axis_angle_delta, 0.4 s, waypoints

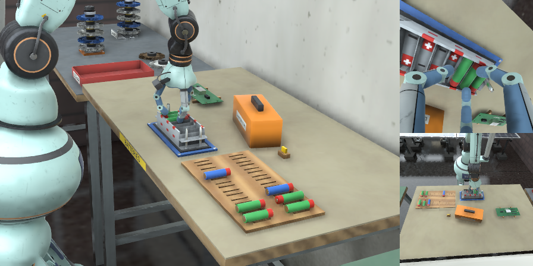R 361 43 64, -1 16 -99, 1 99 16, 43, tips 0 -32 146, 24 14 146, -25 15 146. Base. Camera -205 -1324 629, 39 83 -39, 91 -42 2

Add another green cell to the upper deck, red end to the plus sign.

position: 0.4 -1.8 2.7; gripper: 3.9; thumb: 0.0 0.5 0.0; index: 0.0 -0.1 0.1; middle: 0.2 -0.1 0.1
